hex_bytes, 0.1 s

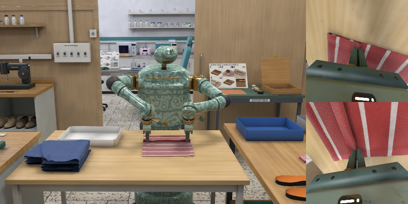R -38 663 1832, 1 97 24, -2 24 -97, 4. L 208 661 1830, -1 97 25, -2 25 -97, 4. Base. Camera 1490, 0 23 97, 100 1 0

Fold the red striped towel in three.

800800800800800800F19800800800800800800FEF800800800
